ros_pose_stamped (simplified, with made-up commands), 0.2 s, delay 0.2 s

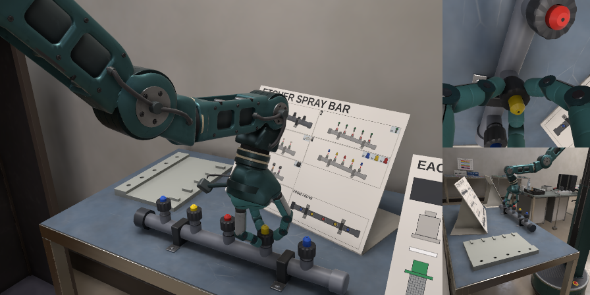R 528 99 87, 23 6 -97, 94 25 24, 25, tips 0 -22 151, 16 9 151, -19 11 153. Base. Camera 120 -509 556, 44 82 -37, 87 -49 -6
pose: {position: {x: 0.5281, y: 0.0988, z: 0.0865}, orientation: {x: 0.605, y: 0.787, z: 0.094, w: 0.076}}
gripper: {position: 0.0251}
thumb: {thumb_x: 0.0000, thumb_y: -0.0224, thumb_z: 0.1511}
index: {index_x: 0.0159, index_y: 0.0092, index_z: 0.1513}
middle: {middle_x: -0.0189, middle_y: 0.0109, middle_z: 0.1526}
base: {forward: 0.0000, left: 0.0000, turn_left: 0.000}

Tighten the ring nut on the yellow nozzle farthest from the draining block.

pose: {position: {x: 0.5280, y: 0.0986, z: 0.0873}, orientation: {x: 0.901, y: 0.416, z: 0.050, w: 0.112}}
gripper: {position: 0.0105}
thumb: {thumb_x: 0.0000, thumb_y: -0.0008, thumb_z: 0.1406}
index: {index_x: -0.0116, index_y: -0.0066, index_z: 0.1317}
middle: {middle_x: 0.0124, middle_y: -0.0077, middle_z: 0.1309}
base: {forward: -0.0001, left: 0.0000, turn_left: 0.000}
